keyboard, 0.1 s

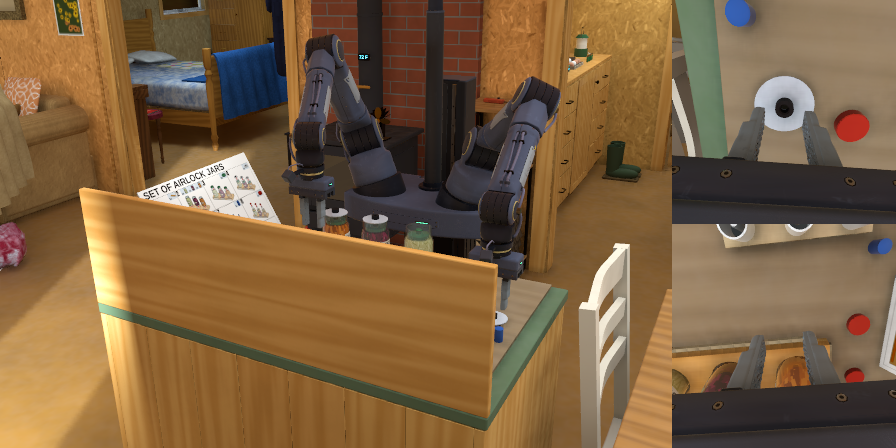R -79 622 1689, 0 100 0, -85 0 52, 36. L 332 728 1416, 0 100 0, -85 0 52, 36. Base. Camera 783, -1 35 94, 100 3 0

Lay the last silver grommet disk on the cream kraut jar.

L> f8
